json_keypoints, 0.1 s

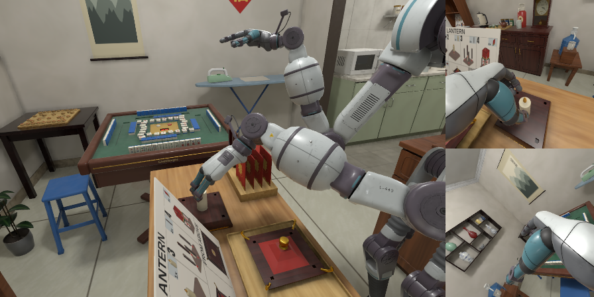R 593 -559 542, 98 8 -16, 9 -99 9, 77, tips 22 -10 153, 21 119 154, 8 55 93. L 791 -189 127, 29 -36 -89, -77 -63 0, 57, tips 22 -20 153, 30 -97 154, 5 -97 154. Camera 888 447 576, -22 -87 -44, -97 26 -3
{"right": {"points": [475.3, -567.9, 561.7, 588.7, -510.5, 537.6, 597.9, -606.6, 546.8], "thumb": [21.6, -10.5, 152.5], "index": [21.1, 119.2, 154.5], "middle": [8.4, 54.6, 93.2]}, "left": {"points": [755.9, -146.6, 233.2, 761.6, -213.6, 126.7, 820.9, -165.0, 126.8], "thumb": [21.5, -19.6, 152.8], "index": [30.0, -96.6, 154.3], "middle": [5.3, -96.6, 154.4]}}

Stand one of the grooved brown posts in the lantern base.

{"right": {"points": [474.7, -584.1, 540.7, 578.5, -519.0, 506.7, 597.9, -600.3, 513.8], "thumb": [21.6, -0.9, 153.0], "index": [21.2, 108.3, 154.4], "middle": [8.6, 54.3, 93.5]}, "left": {"points": [743.6, -130.5, 264.7, 748.5, -197.7, 158.2, 808.6, -149.3, 158.4], "thumb": [21.6, -19.4, 152.8], "index": [30.0, -96.4, 154.3], "middle": [5.4, -96.6, 154.3]}}
